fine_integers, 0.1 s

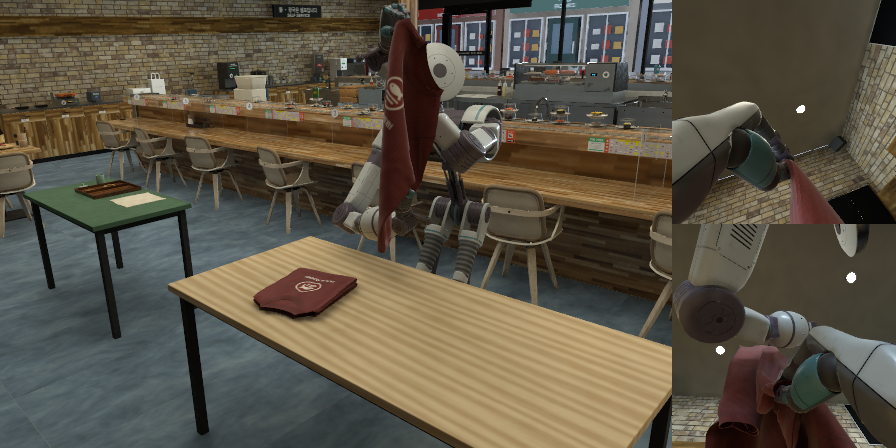R 624 147 451, 81 33 49, -45 -18 87, 0, tips 22 47 154, 30 63 155, 4 57 153. L 711 197 977, 54 84 0, -1 1 -100, 0, tips 20 -47 153, 30 -64 155, 8 -55 151. Base. Camera 2315 1165 909, -75 -59 -30, -61 79 -4
62383,14657,45094,6866,10223,17461,0,2191,4677,15374,3008,6274,15495,434,5673,15267,71142,19656,97739,-15175,4504,-4351,0,1966,-4655,15289,3046,-6377,15529,781,-5483,15061,0,0,0

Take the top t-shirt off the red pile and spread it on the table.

61272,12176,45617,6881,10991,17777,0,2668,8518,13589,2802,3575,14221,680,4785,14763,71239,20045,96627,-15228,4620,-4517,53,2579,-8275,13683,2803,-3599,14228,676,-5099,14780,6,-4,3
